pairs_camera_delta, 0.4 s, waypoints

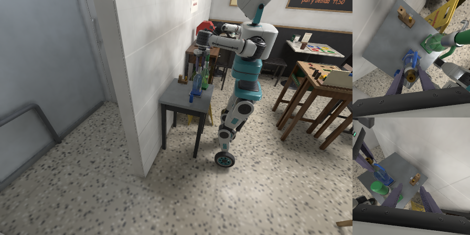R 246 -619 1492, -59 72 38, -30 -62 72, 60. L 199 -413 1361, -4 77 64, 87 -29 40, 43. Base. Camera 1496, 4 -77 -64

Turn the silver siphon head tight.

R: position x=+0 y=+0 z=+0 | L: position x=+0 y=+0 z=+0 rotation rx=-2.0 ry=+39.0 rz=+32.6 grip=-10 | base forward=+0 left=+0 turn_left=+0.0
